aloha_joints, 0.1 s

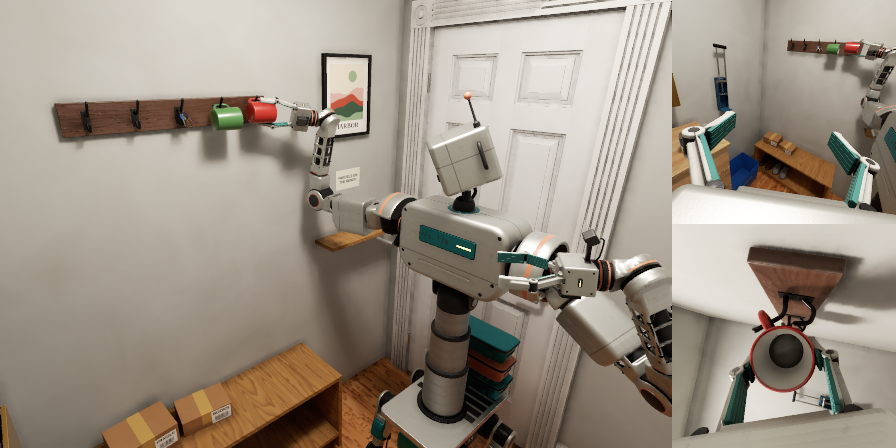R joints 78 78 12 105 91 -106 -66, 363 -691 1217, 93 -34 15, 1 -39 -92, 77. L joints 13 61 42 132 -77 79 -36, 374 301 950, 49 -87 -9, -87 -49 -8, 144. Torso joints 362. Camera 1151 666 1350, -60 -71 -35, -76 65 0
[0.235, 1.056, 0.731, 2.307, -1.351, 1.377, -0.632, 1.00, 1.358, 1.353, 0.202, 1.840, 1.581, -1.858, -1.157, 0.53, 0.362]

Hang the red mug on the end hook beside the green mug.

[0.236, 1.057, 0.732, 2.307, -1.351, 1.377, -0.631, 1.00, 1.262, 1.318, 0.324, 1.855, 1.578, -1.889, -1.177, 0.47, 0.362]
